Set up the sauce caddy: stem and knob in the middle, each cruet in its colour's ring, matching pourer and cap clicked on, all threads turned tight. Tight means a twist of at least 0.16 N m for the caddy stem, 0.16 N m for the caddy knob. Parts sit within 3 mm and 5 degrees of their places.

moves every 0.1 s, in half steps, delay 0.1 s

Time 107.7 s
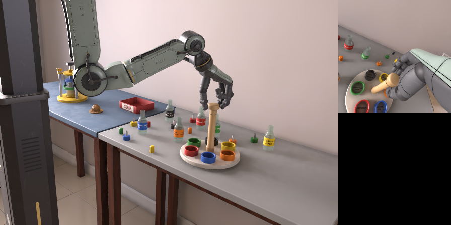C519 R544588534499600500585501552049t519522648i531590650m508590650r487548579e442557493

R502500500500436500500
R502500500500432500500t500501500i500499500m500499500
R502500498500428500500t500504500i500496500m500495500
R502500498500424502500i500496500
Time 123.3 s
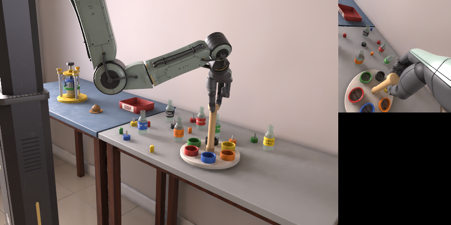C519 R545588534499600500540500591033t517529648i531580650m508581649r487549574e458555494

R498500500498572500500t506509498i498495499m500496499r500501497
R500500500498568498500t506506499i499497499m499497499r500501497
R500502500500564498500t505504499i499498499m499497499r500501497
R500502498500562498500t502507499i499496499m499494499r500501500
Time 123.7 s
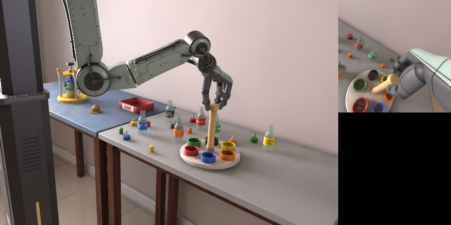C519 R544588535499600500582500558033t520529648i531580650m508583650r487550570e445557493

R500502498498562500500t501516496i499492498m500490497r500500501
R500502500498562500500t502525493i498487497m500486495r500500501
R500502500498562500500t503526492i498486496r500500499
R500502498500562500500t505526493m499486495r500501498
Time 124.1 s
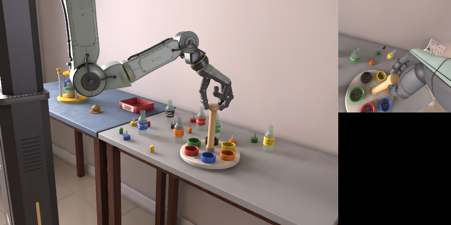C519 R545588535500600500599500514031t518530648i531579650m508582650r487551570e440557493

R500502498500564500500t506526493m499485495
R498502498500570502500t507525493i497488497
R498502498498574502500t508523494i497489497m499486495
R498502498498576502500t508522494i498490497m499487495r500500499
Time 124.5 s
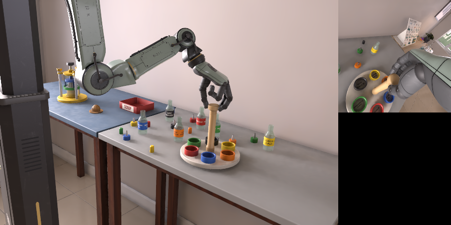C519 R545588535500600501594500465031t518531648i531578650m508583650r487551568e445557496

R496502498500578502500t506520495
R496502496500574502500t504519495i498492498
R494504495498564504500m500485495
R492504497498540504500t499515496i499496499
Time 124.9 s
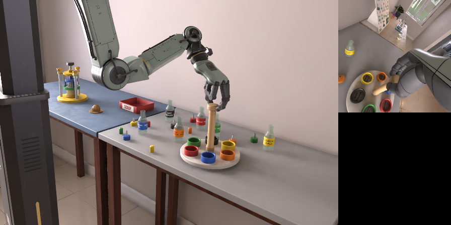C519 R546588535502600501561499421024t524535647i530573648m508584650r487551567e455555505

R490506501t497512497i500499500m499487496
Rt496509498m499488497
Rt495506498i499500500m499489497
R488504501502500504500t494503499i500501500m499490497
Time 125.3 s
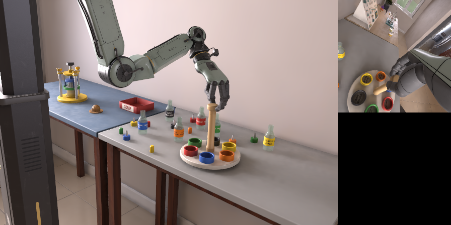C519 R546588535502600499551498414022t526538647i530573649m509585650r487551567e460553509

Rt493501499i500502500
Rt493500499m499491497
Rt493501499m499489497
Rt494507498i500497499m499484495
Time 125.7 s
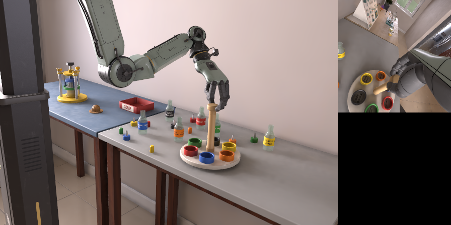C519 R546588535501600499551499414027t523535647i531577649m509586650r487551567e460553509

Rt497514496i499493498m499481494
Rt498509498i499495499m499488497
R492504497502496502500t500501500i499500500m500498500
R492502495502494502500t500499500i500501500m500501500
R490502497i500501500m500501500
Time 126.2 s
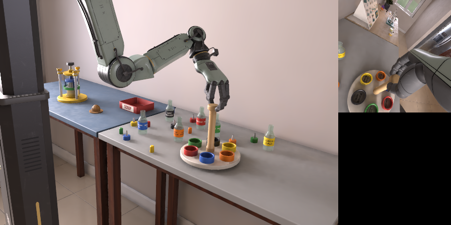C519 R546588534501600500552499415028t523535647i531577649m509586650r487551567e459554508

R492502499500498502500t499498500i499500500
Ri499499500m500500499
Rt499496500i499502499m500503499
Rt499491500i499509499m500507499r500498505
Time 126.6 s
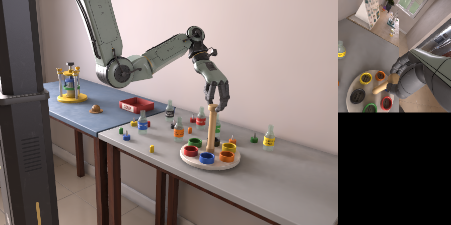C519 R545588534501600500553499416033t522533648i531582650m509589651r487551567e459554508

Rt498489501i499512500m500508500r500497507
Ri499511500m500503500r500497508
Rt499495501i500503500m499499500r500499507
R500490500t499498500i500499500m499497500r500500505
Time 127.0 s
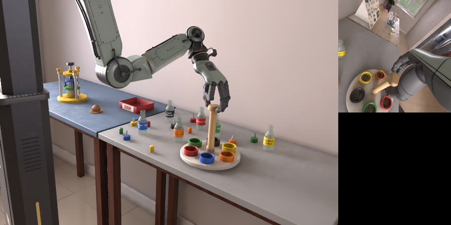C519 R544588534500600500554500416053t521522648i530594650m509596650r487548574e458554507

R500472500t499499500
R495464508500490502500
R486468517500476500500r500500501
R470478533500460500500t500503500i500497500m500497500
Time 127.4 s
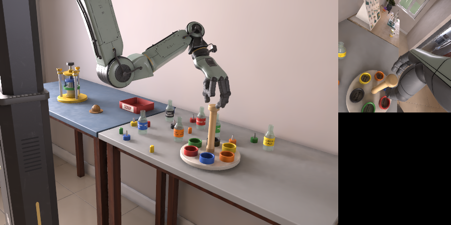C519 R544583535500600500556500417054t520520649i530593650m508593650r487548579e459554508

R456488551500442500500t500507500i500494500m500493500
R442500570500432500500t500510500i500491500m500491500
R430516583502430500500t500505500i500494500m500498500
R426534588502428500500t500506499i500498500m500497499r500500499
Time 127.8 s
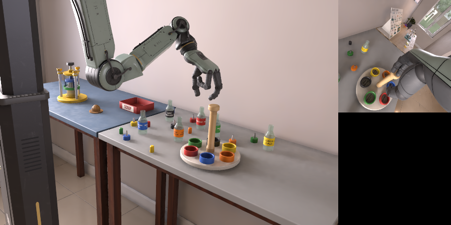C519 R535580545500600499584499446041t520526649i530587650m508586650r487548580e450556503

R428550587502428502500t500499500m500499500r500501500
R438566572502430502500t500501500i500497500m500496500r500500501
R450584553502430500500t500502500m500496500r500500501
R466588530504440500500t500499500i500499500m501500500
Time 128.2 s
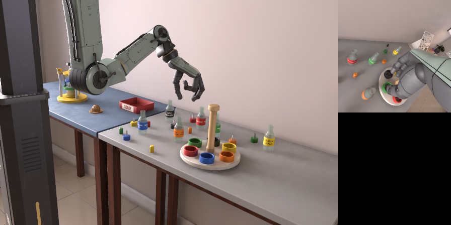C519 R520590563500600498600500498036t520529648i530584650m508584650r487549580e440557494

R480576514504456502500t500510498i500497499m500496499r500500498
R492552503504474500500t500499500i501500500m500499500r500500499
R498524500504490500500t500501500i500500501
Rt501509498i499495499m500495498r500500498
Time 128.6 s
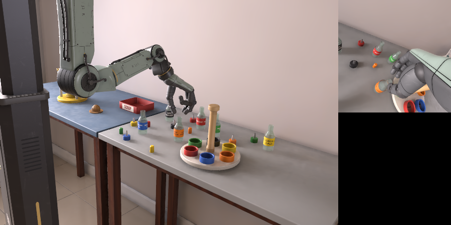C519 R515606568500600499595500533027t520535647i531581649m508580649r487548579e434557487

R500502500t500499501i500499501m500500501r500500501
Rt500504500i500497500m500498500r499500500
Rt499494502i501502501m500503502r500500502
R500502500t500499501i500498500m500499501r500500501
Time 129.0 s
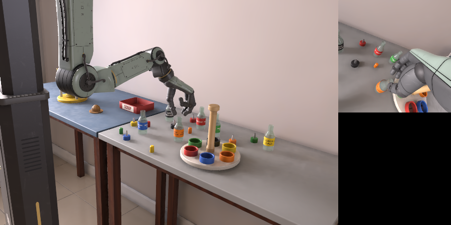C519 R515607568500600500594500533023t520536648i530579650m508578649r486548579e434557487

R500518500t500502500i500495500m500496500
R500532498498500500500t500505500m500494500
R500532498t500505500i500494500m500494500
R500526500t500504500i500495500m500495500
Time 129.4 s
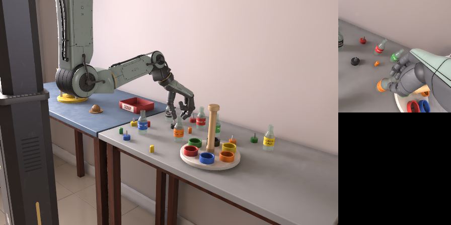C519 R515612568500600499594501533018t520538649i531574650m508574650r486548580e434557487

R500514500t500499500i500494500m500499500
R500504500t500505499i500498499m500497499
Rt501515496i499495498m500494497r500500497
Rt502520494i498493497m500492496r500500496
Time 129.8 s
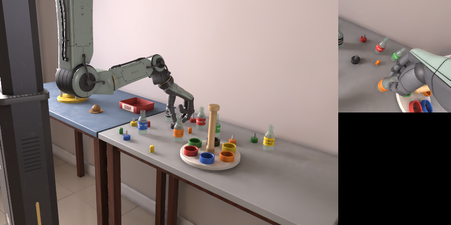C519 R515614568500600500594500533014t520538649i531571650m508572650r486548580e434557487

hold
Ri498491497m499491496r500500497
Rr500500497
Ri499491497r500500497
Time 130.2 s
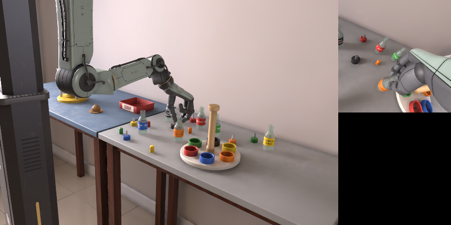C519 R515614568500600500594500533012t520540648i530571650m508572650r487548576e434557487

R500498500r500501497
R502486500r500501497
R506470497
R525454489500500498500r500501497
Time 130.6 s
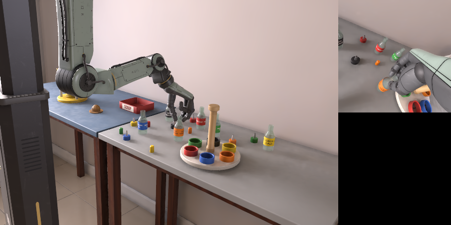C519 R515612568500600499594500533011t520541648i531571650m507572650r486549571e434557487

R546446481502502496500
R570436471502504496500t501518494i498491497m500490496r500501498
R587430461t501520493i498489496m500489496r500501498
R594432454500504498500t501523492i497488496m500488495r500501499
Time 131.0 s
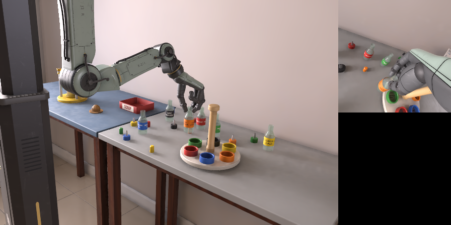C519 R527599562502600501595498532011t520541648i531570650m508572650r486551568e436557489

R592438448500506498500t501524491
R591442440
R588448431498504498500i498488495m499487494
R576458418498504498500
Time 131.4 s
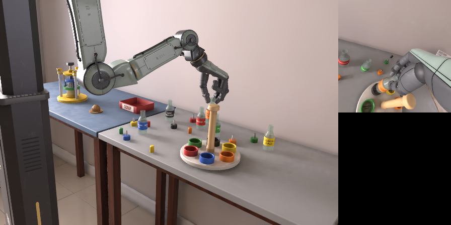C519 R548586550503600502596497529011t520541648i531570650m508572650r486551568e446557496

R559468406
R534478395
R511486397498496500500
R497500421
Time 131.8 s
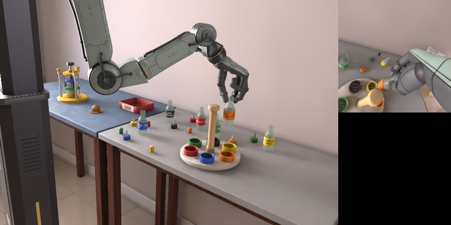C519 R559580528503600501596497529010t520541648i531570649m507572650r486551568e453556496

R495508451500498500500
R496506479
R498504496498500500500
hold
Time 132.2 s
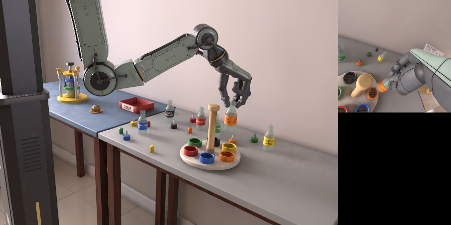C519 R558580519503600502595497530010t520541648i531570649m507572650r486551568e450556494

hold
hold
R500508500e500510500
R500524502e500526500
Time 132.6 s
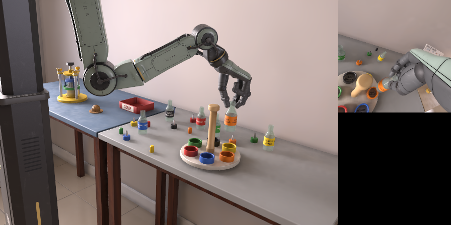C519 R558581519503600501595497530010t520541648i531570649m507572650r486551568e450556494

R500540502e498538500
R500548500e496542500
R500548500e496542500
R500542500e498540500
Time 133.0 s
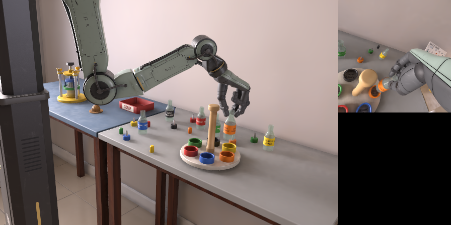C519 R558590519503600501595497530010t520541648i531570649m507572650r486551568e450564494

R500540500e500540500
R500540500e500540500
R500532500e502540500
R500516500e506532501
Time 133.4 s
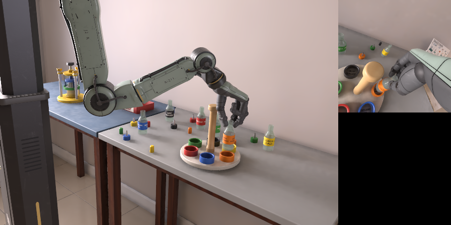C519 R558600519503600501595497530010t520541648i531570649m507572650r486551568e449573494

Rt500523491
hold
hold
hold
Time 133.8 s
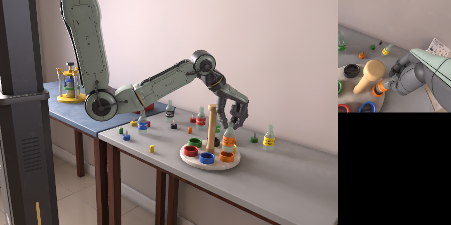C519 R558601519503600501595497530010t520541648i531569649m507572650r486551568e450577494

R500502500
R498510498498500498500
R494518495496500498500
R496526498
R500530500t500518494i498491497m500490496
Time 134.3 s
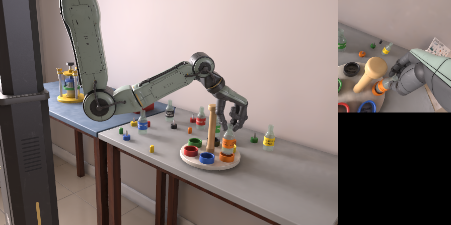C519 R558603519504600499595497530010t520541648i531569649m507572650r486551568e448577493

R500530500t500506498i499497499m500497498
R498522500t500499500i500501500m500501500
R498512500500500498500
Ri500501500
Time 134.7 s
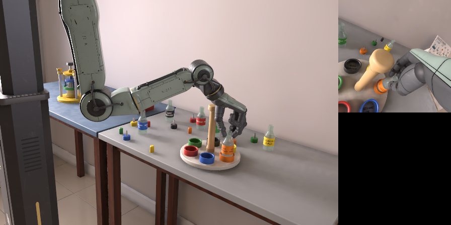C519 R557609519504600499595497531013t520540648i531571650m507573650r486551568e446577493

Rt500499500m500501500
Rt500497500i500503500m500503500
Rt500493500i500508500m500507500r500499503
Ri499509500m501507499r500498507
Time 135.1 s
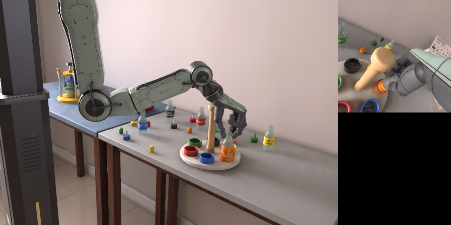C519 R557609519505600499595496531016t520538648i531572650m507575650r486551568e446577493

Ri499505500m501504499r500497508
R500492500m501500500r500499507
R502476500r500499505
R506464505r500500503
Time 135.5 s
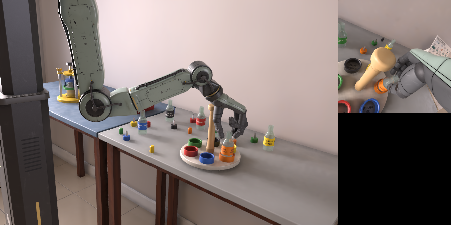C519 R557609519505600499595496531029t520532648i531580650m508581649r487548576e446577493

R517464514500500502500r500500502
R535470528500500504500m500501500
R563472549500500504500
R585478564502498504500
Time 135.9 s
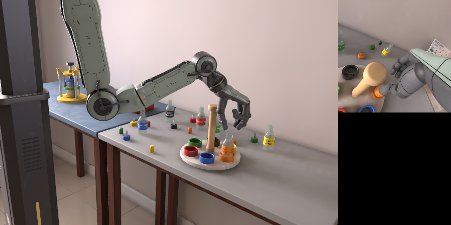C519 R561601522504600499595497530029t520532648i531580650m508580650r487548579e453576495

R599494567502494504500
R601510566502494504500
R598516563
R594520563500498498500
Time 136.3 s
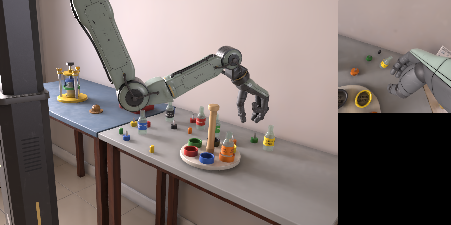C519 R582600536499600500594501533029t520532648i531580650m508581650r486548580e476570502

R586522558
R579522553
R560520541
R537518526
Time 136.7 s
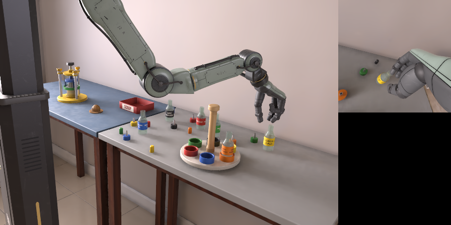C519 R601604549499600499594502534029t520532648i531580650m508581650r486548580e494559509

R517512510
R504506500
hold
hold
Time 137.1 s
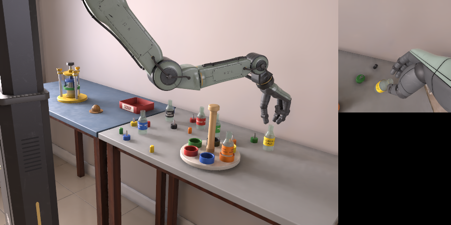C519 R606607553500600500594501534029t520532648i531580650m508581650r486548580e498555512

R500518500m500498500
R500534500t500503500i500496500m500495500
R500536500502500500500m500495500
R500526500t500503500i500496500m500495500
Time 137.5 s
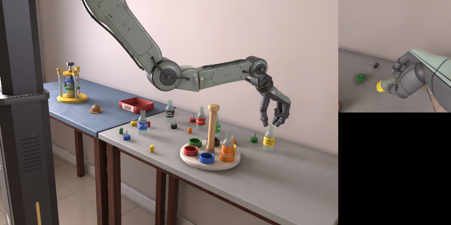C519 R606611553500600500594500534027t520533648i531579650m508579650r486548580e498556511

R500514498t500503500i500496500m500495500
Ri500496500m500495500
Rt500503500i500496500m500495500
Rt500503500i500496500m500499499
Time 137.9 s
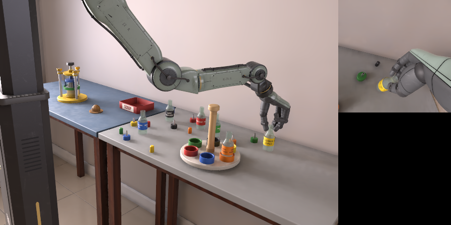C519 R607614553500600501594500534017t520536648i531573650m508573650r486548580e498556511

Rt500498500i500496500m500500499
Rt499500500i500499500m500499499
Rt500510498i499497499m500494499r500500499
Rt502519495i499494497m499491497r500500496
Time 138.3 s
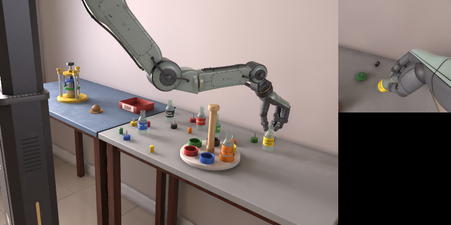C519 R607614553500600501594500534017t520535649i531570650m508572650r486548580e498556511

hold
Rt502517495i499492497m499491496r500500496
Rm500491496r500500497
Rt501517495r500500497
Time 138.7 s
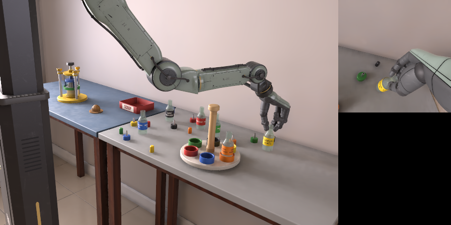C519 R606614553500600500594500534012t520539648i531570649m507570650r487549575e498556511

Rt501517494i498491497m500491496r500501497
R500498500t501518494r500501497
R498486500r500501497
R496474500500502500500t501518494m500490496r500501497
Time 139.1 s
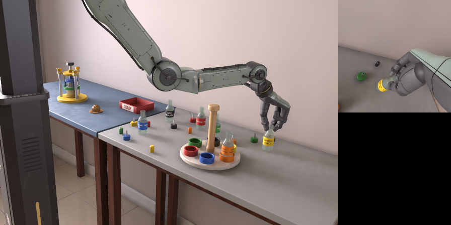C519 R606614553500600500594500534012t520539648i531570649m508570650r486549571e498556511

R482468498500506498500t501519494i498490497
R462468494500512498500t501520493i498489496m499489495r500501498
R441466485500522498500t502522492i498488496m499488494r500501499
R428466482500528498500r500501499
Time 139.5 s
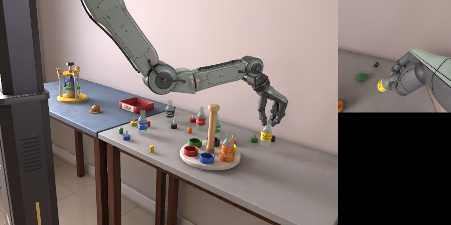C519 R602608552501600501596499529012t520539648i531570650m508570650r486551568e493559511

R416468477498536498500
R403474465498548500500
R396480460500554500500
R396490460500552500500
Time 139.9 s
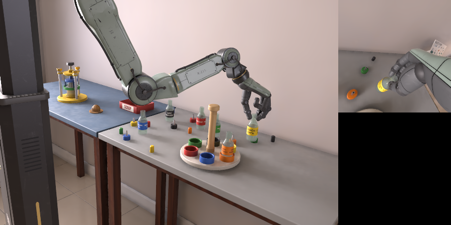C519 R584601546503600500600497501011t520540648i532570650m508570650r486552567e476569508

R409498468498544502500
R436508479498530504500
R465510488498518502500
R487508494
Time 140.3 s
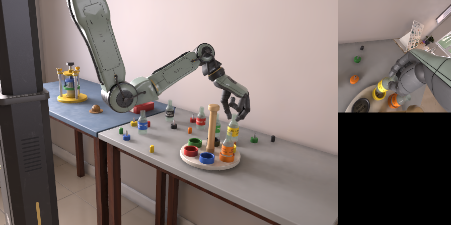C519 R565600539504600500595496469011t520540648i532570650m508570650r486552567e462574505

R498502500
hold
R500500500500500502500
R500500500
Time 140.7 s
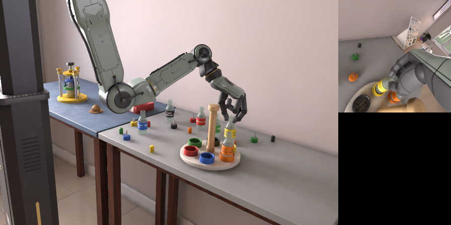C519 R563601538504600499594496466011t520540648i532570650m508570650r486552567e461574505

hold
R500502498
R501508494
R503518492
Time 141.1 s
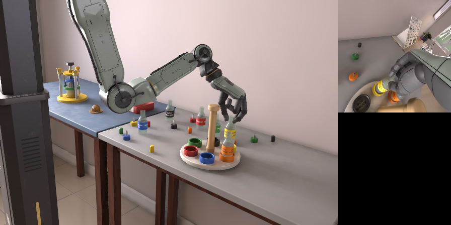C519 R563601538503600499594497466011t520540648i532570650m508570650r486552567e461574505

R502526496
R500530498t501513496i498493498m499493497
R498528500t500502500i500499500m500499500
R498518500t500499500i500501500m500501500
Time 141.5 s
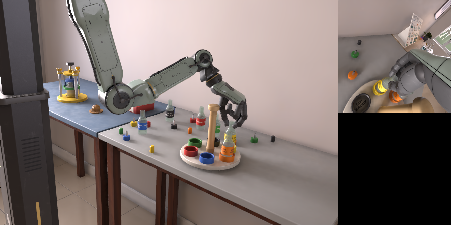C519 R563607537503600499594497466011t520540648i532570650m508570650r486552567e459574504

R500508500
Rt500500499i500501499m500501499
Ri500501500
Rt500497500i500504500m500504500
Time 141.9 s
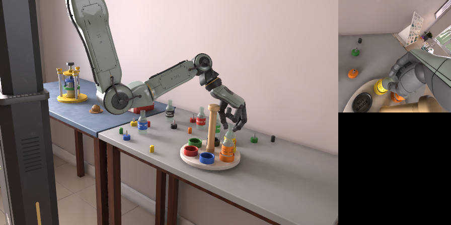C519 R563609537503600499594497466015t520537648i532572650m508572650r486552567e459575503

Rt500493500i500508500m500509500r500498505
Ri499506500r500497507
Rt500497500m500504500r500497508
R500488500t500501500r500499507
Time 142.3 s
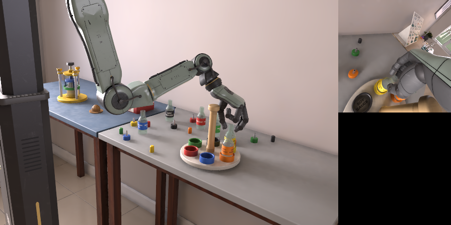C519 R563609537503600499594497466028t520532648i532579650m508580650r487549572e459575503

R500470500t500502501m500499500r500500505
R499462512500492500500
R495464528500480500500t499500500i500501500m500501500
R492466557500464502500m500501500r500500501
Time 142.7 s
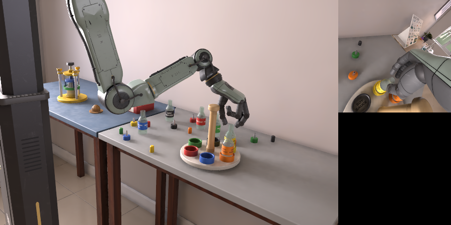C519 R563604538503600499595497468028t520533649i531579650m508580650r486548579e460574504

R486464589502446504500
R482476607502434504500
R479492616500430504500
R479514616500430504500
